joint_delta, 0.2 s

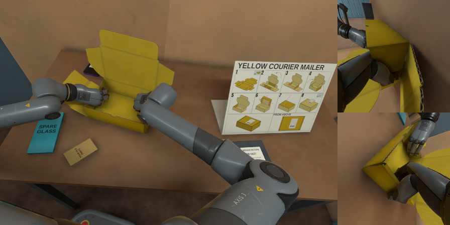R joints 48 52 -71 106 50 -42 -26, 577 -74 29, 44 -18 -88, 6 98 -17, 31, tips 16 23 123, 26 71 124, 6 70 124, -14 67 121. L joints 11 48 -42 110 32 -26 -56, 585 146 27, 80 7 -60, -2 100 8, 0, tips 17 -39 123, 24 -52 125, 6 -51 123, -13 -50 120. Torso joints 644. Base. Camera 128 -215 654, 60 8 -80, 27 -96 11

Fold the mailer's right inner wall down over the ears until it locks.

R502496499494504500498490t501512498i499496499m500498499r500500500 L490492500485484526487500t505468483i498521490m500506496r500503499 B500500500
